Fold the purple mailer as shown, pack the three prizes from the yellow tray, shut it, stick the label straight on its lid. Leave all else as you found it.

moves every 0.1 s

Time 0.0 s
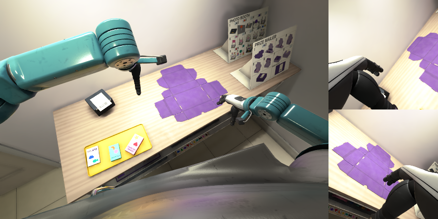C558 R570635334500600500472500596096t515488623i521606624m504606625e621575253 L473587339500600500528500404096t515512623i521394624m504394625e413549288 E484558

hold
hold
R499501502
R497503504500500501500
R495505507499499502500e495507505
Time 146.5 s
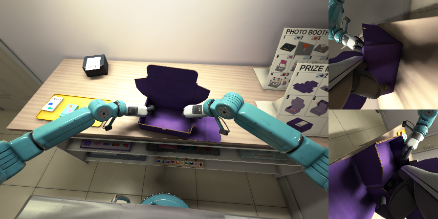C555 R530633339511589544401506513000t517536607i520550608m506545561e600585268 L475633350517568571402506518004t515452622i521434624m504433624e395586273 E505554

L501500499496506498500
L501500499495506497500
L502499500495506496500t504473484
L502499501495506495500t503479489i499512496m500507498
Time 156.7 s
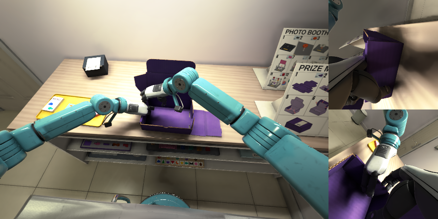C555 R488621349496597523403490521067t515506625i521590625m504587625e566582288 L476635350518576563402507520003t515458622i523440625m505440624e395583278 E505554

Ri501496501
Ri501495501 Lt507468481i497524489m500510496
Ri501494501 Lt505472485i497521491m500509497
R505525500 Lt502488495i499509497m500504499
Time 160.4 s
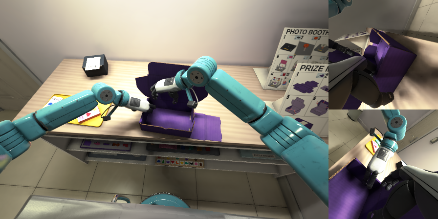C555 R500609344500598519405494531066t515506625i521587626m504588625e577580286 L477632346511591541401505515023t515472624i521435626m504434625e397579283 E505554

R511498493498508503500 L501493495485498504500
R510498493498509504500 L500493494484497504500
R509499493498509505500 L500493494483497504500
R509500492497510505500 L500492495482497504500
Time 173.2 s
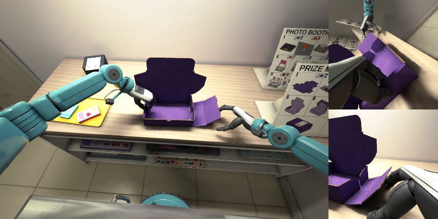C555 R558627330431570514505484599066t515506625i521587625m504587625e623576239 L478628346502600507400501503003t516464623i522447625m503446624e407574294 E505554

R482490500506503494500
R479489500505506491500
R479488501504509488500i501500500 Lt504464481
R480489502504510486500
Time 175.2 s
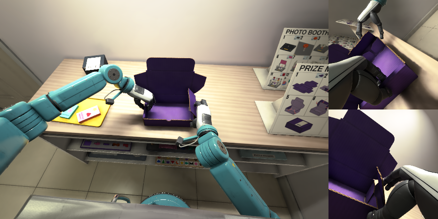C555 R531620332492581558524445580066t515506625i521588625m504587625e573611228 L478628346502600507400501503003t515464623i522447625m503446624e407574294 E505554

R495505500507490492500
R495505501501489493500
R495505502497488493500i500498500
R495505503495487493500
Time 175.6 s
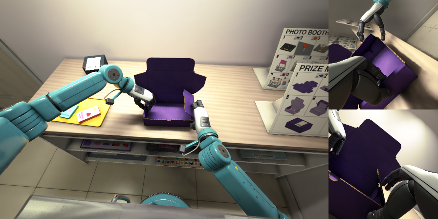C555 R529622332491579560506440580067t515506625i521589625m504587625e580609229 L478628346502600507400501503003t515464623i522447625m503446624e407574294 E505554

R495507503494486493500i500497500e527489523
R496509503492488493500
R496511504490491493500i500496500
R496510505488495492500
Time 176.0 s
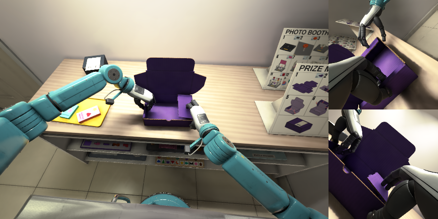C555 R527625333490585552487447584067t515506625i521588625m504588625e589605239 L478628347502600507400501503003t515464623i522447625m503446624e407575294 E505554

R497510505486498492500
R497510505485499491500i500501500
R498509505486500490500m500497501
R499509504486501489500i500502500m499496501
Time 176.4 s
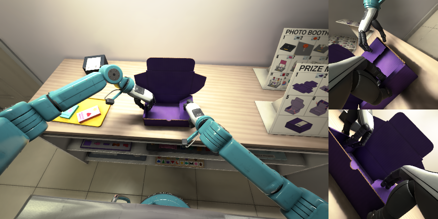C555 R526627334499593536478464591067t515506625i521586625m505591625e587603249 L478628347502600507400501503003t515464623i522447625m503446624e407575294 E505554

R500510504486501489500m499495501
R501509504487503489500m499494501
R502508504488505490500m499494501
R502505502492504494500m498495500
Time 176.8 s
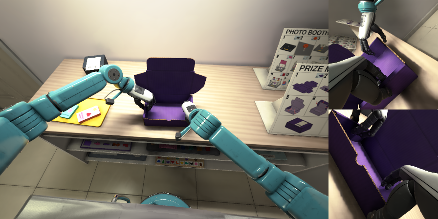C555 R526630335516597518477486596067t515506625i521587625m506589626e580602259 L478628346502600507400501503003t515464623i522447625m503446624e407574294 E505554

hold
R504503501499502499500m497495500
Rm497494500 Lm502511494
hold
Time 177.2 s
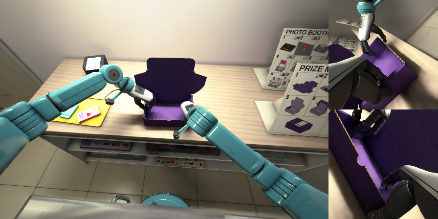C555 R526630335519597515477489597067t515506625i521587625m505589626e579602260 L478628346502600507400502503003t515464623i522447625m503446624e407575294 E505554

R505503501499501500500
R507502501497497502500m497494500
R509500501496491504500
R511500502495488504500m497493500
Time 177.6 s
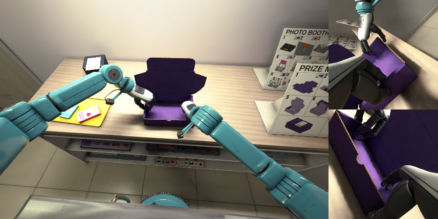C555 R527630334515598514469491595067t515506625i521587625m504588626e583601260 L478628346502600507400502503003t515464623i522447625m504446624e407575294 E505554

R512501503494486504500
R512501505494485504500m498493499e525485507
R512502506495484504500
R511503507497484502500
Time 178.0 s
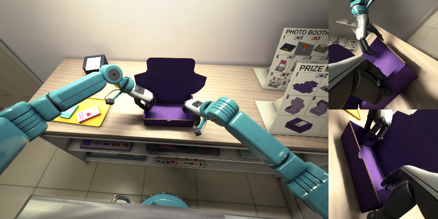C555 R529629335505599510447495585066t515506625i521587625m504586625e593595262 L478628346502600507400502503003t515464623i522447625m504446624e407574294 E505554

R510504507500485500500
R509505507503485498500
R508506508506484498500m498497500
R508506508509484498500
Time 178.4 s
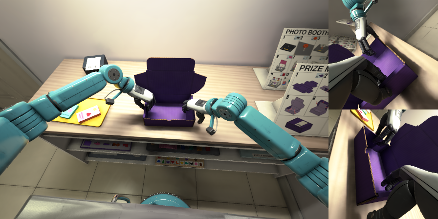C555 R531630338503599515428492568065t515506625i521587625m504585625e598590264 L478628346502600507400502503003t515464623i522447625m504446624e407575294 E505554

R507506508510485498500m498498501
R505505508510485498500
R504504509510486497500m499498501
R503503508510486496500m499499500
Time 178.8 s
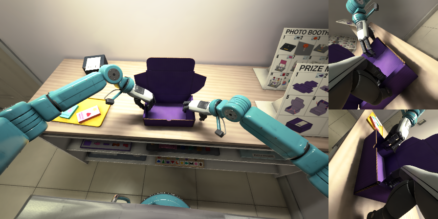C555 R533632341501595530414486548065t515506625i521587625m503585626e602587263 L478628346502600507400501503003t516464623i522447625m504446624e407574294 E505554

R502502508510486496500
R502501509510486495500
R501501509511487493500m500499500
R500501509512487492500m501500500
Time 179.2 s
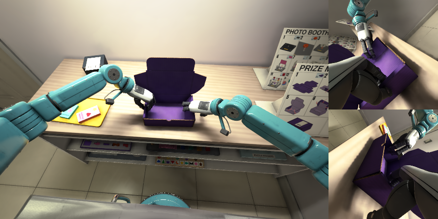C555 R534632344500591542405486530066t515506625i521587625m502586625e604584266 L478628346502600507400501503003t516464623i522447625m504446624e407574294 E505554

R500502508512488492500
R500502509512488491500m501500500
R501502508512489491500m501500500
R500502506507493495500m501501500
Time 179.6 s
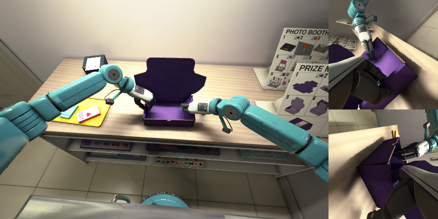C555 R534632348502580560400496508067t515506625i521589625m504586626e604582267 L478628346502600507400501503003t516464623i522447625m504446624e407574294 E505554

Lt505464482i497523488m501511495
R500501501500500500500i500498501
hold
Rt501507500i500501500m500493500
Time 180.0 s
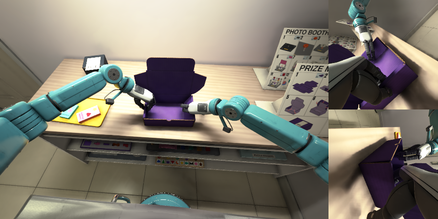C555 R534632349501579561400497506067t515506625i521589626m504587625e604582268 L478628346502600507400501503003t516464623i522446625m505446624e407574294 E505554

Rt503522500m500487501
Rt502527500m499491504
Rt503529497i500491500m500491499
Rt503528494i500484501m500485499
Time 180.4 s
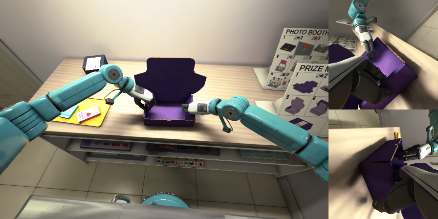C555 R534632349501579561400497506031t518536624i521585626m504578628e604582268 L478628346502600507400502503003t516464623i522446625m505446624e407574294 E505554

Rt503522494i502491502m499487500
Ri502491502m499490502
Rt502519492i503491501
Rt502525487i503490501
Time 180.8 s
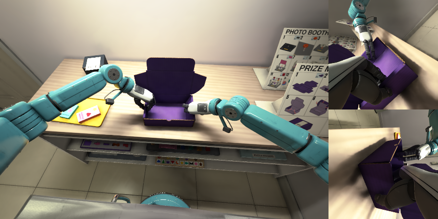C555 R533632349501579561400497505018t520545623i524579628m503576631e604582268 L478628347502600507400502503003t516464623i522446625m505446625e407574294 E505554

Rt502529485
Rt501529484
Rt500529484i500487500
Rt499530483
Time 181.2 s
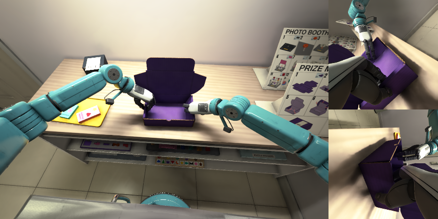C555 R534632349501579562400497505018t520547622i525581629m503578631e604582268 L478628347502600507400501503003t516464623i522446625m505446624e407574294 E505554

Rt497507497i498501500m501480493
R500503502500500500500t498511494i496504499m502475491
R500502502500499501500t501525485i496493499m502470488
R502502502500498502500t503532480i497488499m502471489
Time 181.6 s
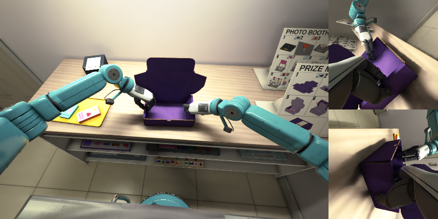C555 R534632348498579562400495503017t519546622i521580628m503576630e605581268 L478628346502600507400502503003t516464623i522446625m505446625e407574294 E505554

R503502502500498503500
R502501502500498503500t502530481i499491499
R502501501500498503500 Lt506465482m500512494
R501501501500499503500t502527483
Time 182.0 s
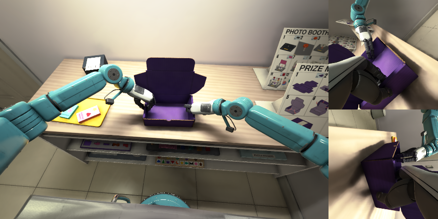C555 R535633349492578562400491499008t519551620i520575628m504572629e606580268 L478628346502600507400501503003t516464623i522446625m505446624e407574294 E505554

R500501501500499503500t502533483i500488496m501466489
Rt502534483
R499500501i500494497
R499502500499500501500i500495498m496468487
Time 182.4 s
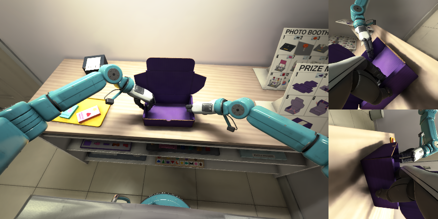C555 R535632349490578562401489498003t522553623i521571626m510570631e606580267 L478628347502600507400501503003t516464623i522446625m505446624e407574294 E505554

Rt499533479m495467486
hold
Lt504473488i498518491m500509495
L498508498t501490497i499506498m500503499
L498507498t500501500i500499500m500499500
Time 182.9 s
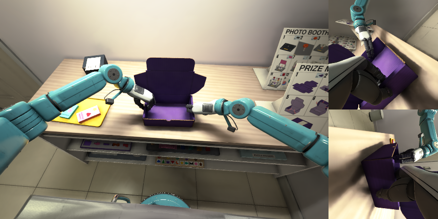C555 R535632349489578562401488497003t520553623i521572625m506570631e607580267 L478628346501600507400501503005t516465624i521446625m505445625e407574294 E505554

L498505498t500501500i501499500m500499500
Rt502534478i500494499 L499500499t501501500i501498500m500498500
L500486500t501502500i500498500m500498500
L500474501500499500500t501505500i500493500m500494500
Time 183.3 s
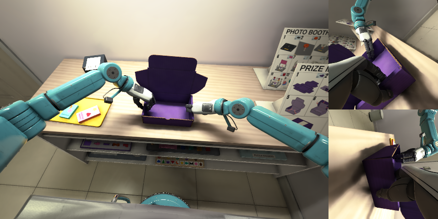C555 R535632348489578562401488497002t520554622i521572626m506570631e607580267 L477626346501600506400500503010t516468624i522443625m505443625e406574294 E505554

L501469503500497500500t500510500i500488500m500488500
L505471503501496500500t500517500i500484500m499484501
Ri501491499m500471487 L518478505503495500500t500521499i499483500m499483500
L533486506505495500500t500518499
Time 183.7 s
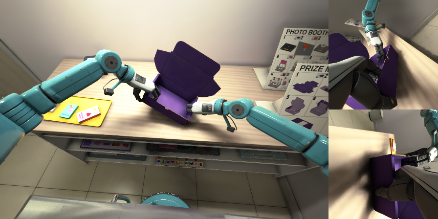C555 R535632349489578562401488498000t524555622i520574626m502563630e607580267 L482613348500600509400500497048t516488624i521424625m504424625e406570296 E505554

Rt497532479i501490498m501476489 L547491506506496499500t499505500i500493500m500494500
Ri501489498m504481491 L554494506506497499500t499497500
Rt495531479i502488498m505485493 L553497506505498499500t500493501i500499500
L549501504e539498512
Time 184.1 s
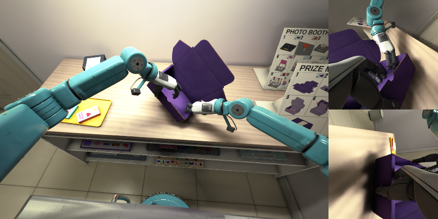C555 R535632349490578562401488498000t527558621i519575626m503557628e606580267 L504611350501599516400502493054t516490624i521420625m504421625e420570302 E505554

Rt492530480i502486498m502485493 L546504503e539497510
L543507503t499494500
Rt489529481m501490495 L536511502t499489500
Rt488529480i505489498m502493497 L529513501t498481500
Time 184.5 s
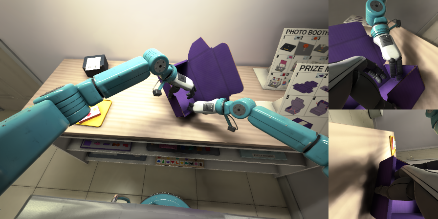C555 R537632350491577563401488500000t528557621i517573625m503551625e607580267 L519614352499599517400500492069t517504624i521420625m504421625e435569305 E505554

Rt493528482i503490498m502487492 L519510500t498475500
R490502496t493523482i503487497m502486493 L512506499t498469499
Lt498464498
Lt500462497
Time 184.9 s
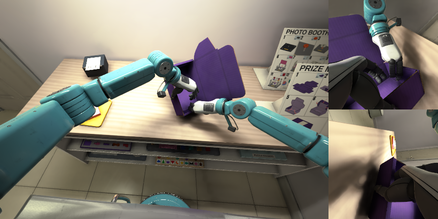C555 R537632350491577563401488500000t532558619i516568624m504544623e607580267 L521616352498599517400500492067t514503624i521420625m504421625e439570305 E505554

Rt489521486 Lt501461496
Lt503460495
Lt504459494
Lt504458493
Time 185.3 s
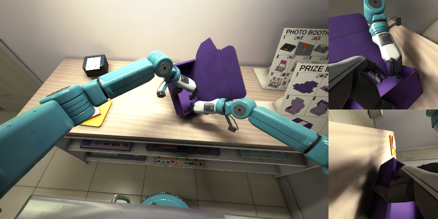C555 R537632350491577563401488500000t532558618i516567624m504542622e607580267 L521616352498598517400500492062t512497624i521420625m504421625e438570305 E505554

Lt505458493
Lt505457492
L508502497t506457492
L499503496499500496500t506456491
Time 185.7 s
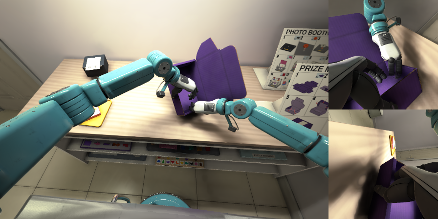C555 R538632350491577563401488500000t532558618i516567624m504542622e607580267 L520616352498598517400500492058t512494624i521420625m504421625e438570305 E505554

L489503495498498496500
L483504495498497495500
L481504495498495495500t506470491
L480504493497493496500t505478493
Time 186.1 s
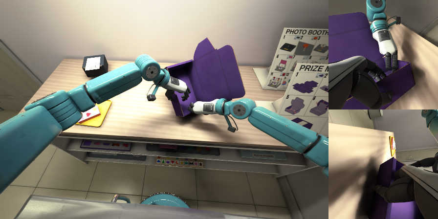C555 R536632349490577563401488500000t532559618i516567624m504543622e607580266 L511617350502599515401504485031t516467620i521420625m504421625e429573302 E505554

L479505492496492497500t504486496
L477506492496489498500t502495499
L476507492496487499500t500504502
L478509492496486499500t498519506
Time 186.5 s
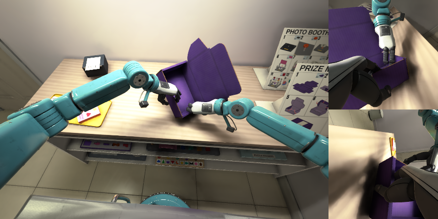C555 R535632349490578562401488498000t532559618i517569624m503545623e606580267 L502619347502599510405506468026t518461619i521420625m504421625e419576298 E505554

L482510490498485498500t497524506
R500501500 L485512488499484499500t497521504i500501500
Rt489524487m503489494 L486513488500484499500
L490509492500490500500i500506500e490506490
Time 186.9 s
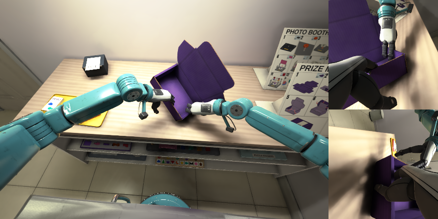C555 R534633348490578562401489498000t533560618i518571625m502549625e606580267 L497624342503599510415508448053t515484625i522415625m504418626e412581292 E505554

Rm504484492 L494505497500496500500e495500497
Rt488523486i502488497m503482490 L496504500500499501500i499509500m499504500
Li499510500m499505499
Li499511500
Rm500498498 Li499512500m500505499
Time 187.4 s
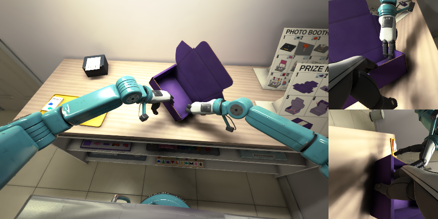C555 R534632349490578562401489497000t534561618i519571625m504550626e606580268 L497624342504599510416508447053t515485625i521416626m504418626e411581291 E505554

Rt486522486m499510500 Li499512499m500505499
Li499512499m500505499
Rt487520488i501485497m500510500 Li499511499
Ri502482496m501510498 L498501500i500508499m500499501
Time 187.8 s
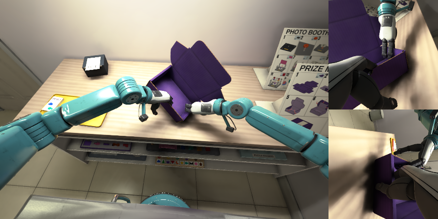C555 R534633349490578561401489498000t532564617i518575625m503560627e606580267 L497624342503599510416508447048t515485625i521423625m504423625e411581291 E505554

Rm501510498 Lm500497501
Ri502481496m501511499 Li500504499
hold
Li500502500
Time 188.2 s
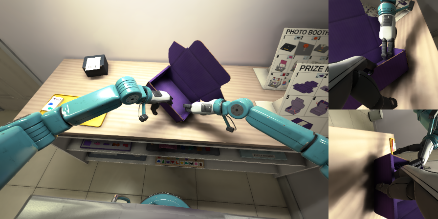C555 R534633348489578561401488498000t531564617i518576625m504573625e606580267 L496624342503599510416508447048t515485625i521425625m504421626e411581291 E505554

hold
Li500501500
Li500501500
Li500500499
R502500501500500499500
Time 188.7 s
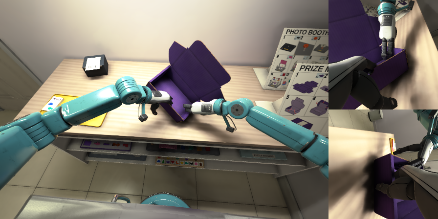C555 R534633348489578561401488498000t531564618i517576625m504575625e606580267 L496625342503599510416507447049t515485625i521423625m504421626e411581291 E505554

R502498503499495495500 L500501497498496501500i499500500
R502496504497490491500 L500502494495492502500i500500501
R501495504496487490500 L500503493495490503500
R500497504496486490500 L500504493497490502500
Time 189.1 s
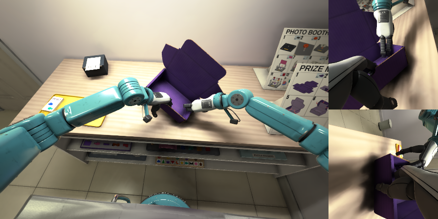C555 R535631350490582556401499484000t531564618i517576625m504575625e604577272 L496626339499600504422502437050t515485625i521421626m504421626e412582291 E505554

R500497504496487490500 L501505492498490501500
R500497504496487489500 L500506491499490501500i500500499
R500498504496487489500 L500507491499490501500i500499500
R499499503496487490500 L500508491498490501500
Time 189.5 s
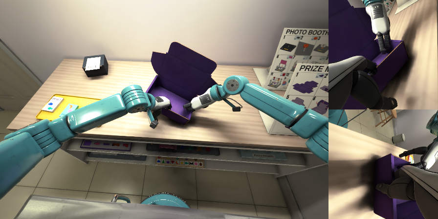C555 R535630351493587549407512465000t531564618i517576625m504575625e599573280 L496628335497600502432499426050t515485625i521421625m504421626e414586288 E505554

R499500503496487490500 L501509490498490501500i500499500
R499500503496486490500 L502509489498490501500
R499501503496487489500 L503511487498489501500
R499502503496487490500 L504512487497489502500
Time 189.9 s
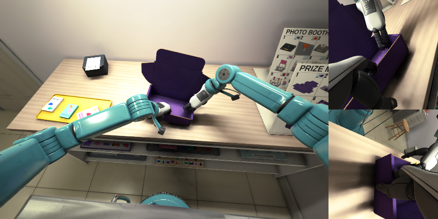C555 R535631352498591541419522446000t531564618i517576625m504575625e591569288 L497633330496600498445496417050t515485625i521421625m504420626e417590285 E505554

R499502502497490492500 L505512490497492502500
R500501502498493494500 L504511494498495501500
R500501501499496497500 L502511497499498501500m501500500
L499511500499500501500
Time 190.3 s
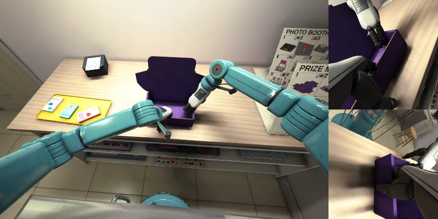C555 R535631352501592538425526439000t531564618i517576625m504575625e584567292 L499636328495600496450494413049t515485625i521422625m504422625e420593283 E505554

L498510500
Li500498501
Lm500498500
Li500497501m500497500
Rt492502499i500499500m499496502 Li500496501
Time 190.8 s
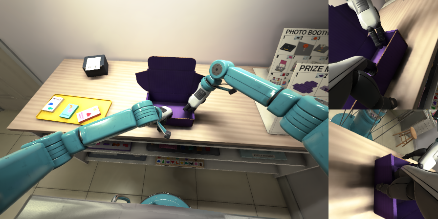C555 R535631353501592538425526439000t531564618i517575625m504575625e584567292 L499636329496600497450495414049t515485625i521423625m505421625e420593283 E505554

Rt485493501i500499500m499497502 Lm499498501
Rt481497498i501500500 Li500495502
Rt481496497i501499500
Rt480490500 Li500494501
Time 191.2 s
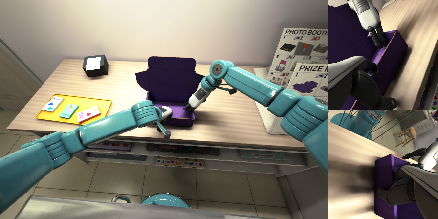C555 R535631352501593538425526439005t522555619i516577625m503573627e584567292 L499636329496600497450495414049t515485625i521423626m504420626e420593283 E505554

Rt480486503
Li500493500
Lm500501500
Rt514509500 Li501492501
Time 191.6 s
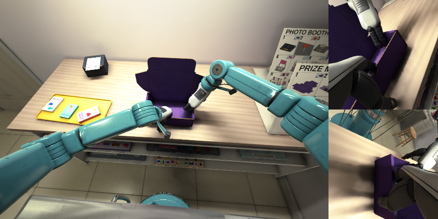C555 R535631352501592538425526439018t511542623i516577625m503573627e584567292 L499636329496600497450495414050t515485625i521423625m504419625e420593283 E505554

Rt522503502 Li501492501
Rt528502500
Rt511507498 Li500491500
Rt495507498 Li500491500m500501500
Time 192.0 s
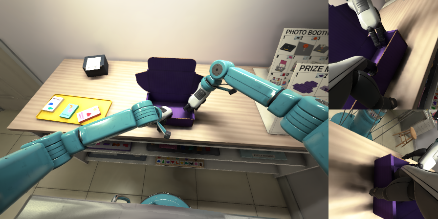C555 R534631353500592539425526439011t535549623i517576625m503573627e584567292 L499636329496600497450495414049t515485625i521422625m504420625e420593283 E505554

R501501501501500500500t485495500i505484500m501489498
R501502500502506504500t487483501i505480500
R501503498504513507500t488482501i504479499 Li500491501m501502500
R503504499505516508500t491487500i501481497e525507484 L498510500i500491501
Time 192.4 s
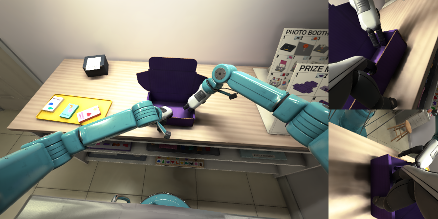C555 R533631352499591542417523449013t519535624i522565627m504562625e588569290 L499636329496600497450495414051t515485625i521419625m504421625e420593283 E505554

R503505499506516509500t494494500i500484496
R503505500506517509500t496497500i499487496 Lm499500500
R503504500505517509500 Li500496500m500499500
R503504499505517509500 Lm500499500
